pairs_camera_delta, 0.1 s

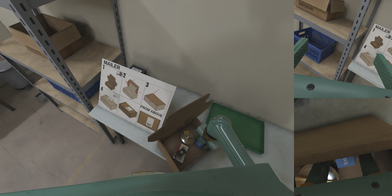R 280 233 668, -1 58 81, 50 71 -50, 42. L -506 180 324, 6 -75 66, 100 1 -8, 110. Base. Camera 694, 0 -59 -81

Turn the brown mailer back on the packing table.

R: position x=+0 y=-1 z=-1 rotation rx=+0.1 ry=+0.1 rz=+0.1 | L: position x=+0 y=+0 z=+0 | base forward=+0 left=+0 turn_left=+0.0
